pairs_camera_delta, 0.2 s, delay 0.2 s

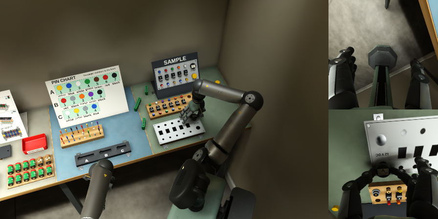R 180 36 1799, -3 60 80, -95 23 -21, 30, tips 0 -25 144, 23 78 145, 0 23 146, -23 78 145. L -285 406 1488, 0 60 80, 38 -74 55, 126, tips 0 76 145, 23 -74 147, 0 -74 147, -23 -74 147. Base. Camera 2385, 0 -59 -80

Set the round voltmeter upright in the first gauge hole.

R: position x=-1 y=+5 z=+6 rotation rx=+0.1 ry=+0.1 rz=-0.3 grip=-15 thumb thumb_x=+0 thumb_y=+15 thumb_z=-5 index index_x=+0 index_y=+1 index_z=+0 middle middle_x=+0 middle_y=-23 middle_z=-9 ring ring_x=+0 ring_y=+1 ring_z=+0 | L: position x=+0 y=+0 z=+0 rotation rx=+0.1 ry=+0.0 rz=+0.0 | base forward=+0 left=+0 turn_left=+0.0
